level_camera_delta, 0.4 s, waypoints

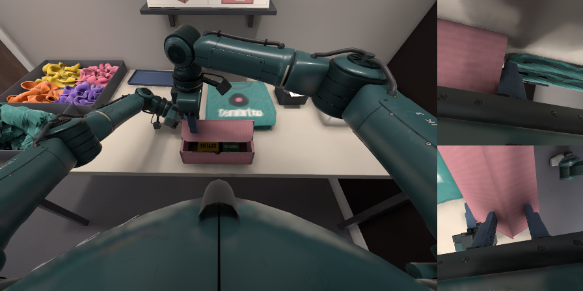R -69 363 369, -1 100 1, -3 1 -100, 46. L -82 491 496, 85 53 -2, 3 0 100, 0. Base. Head 0 52. Camera 530, 0 79 62, 100 0 0

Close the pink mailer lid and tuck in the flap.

R502516492531499500496 L500500500500500500500 B500500500 E500500
